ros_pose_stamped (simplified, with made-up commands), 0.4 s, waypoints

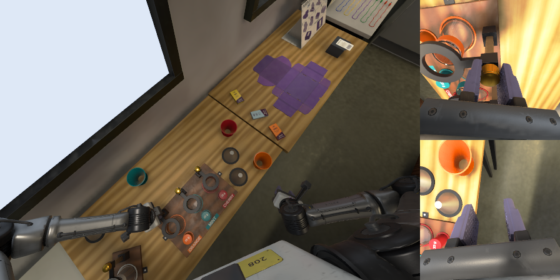R 142 -330 229, 39 -39 -83, -70 -71 0, 40. L 249 223 183, 0 -1 -100, 98 21 0, 26. Base. Head -20 69. Camera 213 -19 963, 34 -12 -93, -34 -94 0
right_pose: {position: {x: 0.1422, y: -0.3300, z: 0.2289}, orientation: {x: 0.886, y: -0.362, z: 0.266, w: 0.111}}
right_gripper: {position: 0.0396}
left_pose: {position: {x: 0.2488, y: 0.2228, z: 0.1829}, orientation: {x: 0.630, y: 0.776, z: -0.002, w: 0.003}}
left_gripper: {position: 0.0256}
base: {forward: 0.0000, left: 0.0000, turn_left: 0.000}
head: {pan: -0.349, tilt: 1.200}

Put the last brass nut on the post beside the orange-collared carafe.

right_pose: {position: {x: 0.1421, y: -0.3303, z: 0.2290}, orientation: {x: 0.886, y: -0.362, z: 0.266, w: 0.111}}
left_pose: {position: {x: 0.2479, y: 0.2231, z: 0.1819}, orientation: {x: 0.630, y: 0.776, z: -0.001, w: 0.003}}
left_gripper: {position: 0.0406}
base: {forward: 0.0000, left: 0.0001, turn_left: 0.000}
head: {pan: -0.348, tilt: 1.200}
